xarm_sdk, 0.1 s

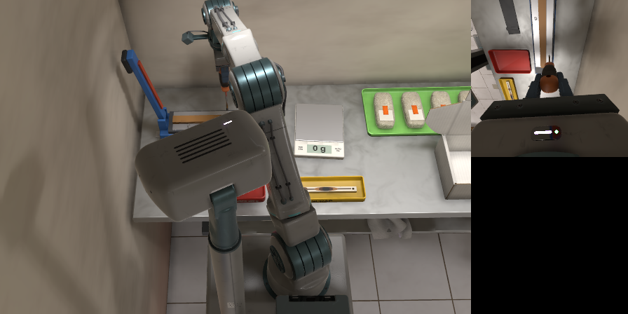R 597 174 1110, 1 -2 -100, 99 11 1, 31. Base. Camera -448 110 2315, 54 2 -84, 0 -100 -3
arm.set_servo_cartesian([596.9, 173.5, 1110.4, 179.5, 1.2, 96.2])
arm.set_gripper_position(239)
base.move(0.0, 0.0, 0.0)

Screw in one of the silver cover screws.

arm.set_servo_cartesian([593.5, 179.3, 1127.6, 179.6, 1.2, 118.2])
arm.set_gripper_position(167)
